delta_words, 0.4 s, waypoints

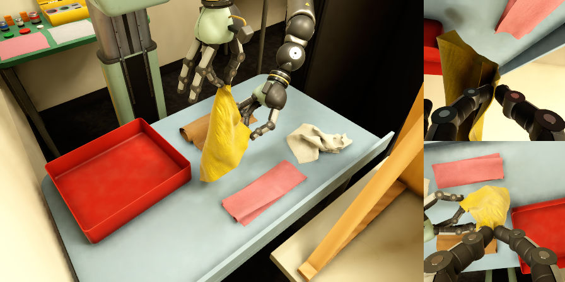R 17 333 518, 6 99 -8, -83 1 -55, 0, tips 0 -10 146, 23 86 141, 0 7 148, -23 86 141. L 99 540 574, -47 60 -65, 79 -4 -61, 0, tips 0 9 146, 23 -81 144, 0 -7 148, -23 -78 145. Base. Camera 714, -1 70 71, 100 2 0

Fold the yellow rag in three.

R left 2 down 5 away 2 ccw 3 tipleft 1t500506498i500500500m500490496r500499500 L right 29 up 29 away 28 tipaway 8 cw 3 tipright 9t500487494i500503501m500519490r500500500 B500500500
